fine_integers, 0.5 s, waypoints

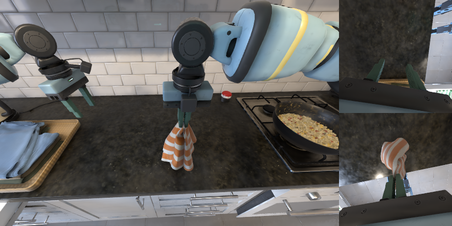R 394 -40 1148, -2 0 -100, 5 -100 0, 4. L 479 297 1132, -2 -14 -99, -98 19 0, 55. Base. Head 0 42. Camera 143 0 1410, 74 0 -67, 0 -100 0
39411,-3987,114771,-31401,-716,237,432,47894,29723,113182,19351,-23347,1362,5479,0,0,0,8,7316

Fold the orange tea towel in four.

46198,-4362,109790,-31386,-721,796,664,47902,29716,113162,19349,-23344,1360,5479,3,64,-1,7,7314
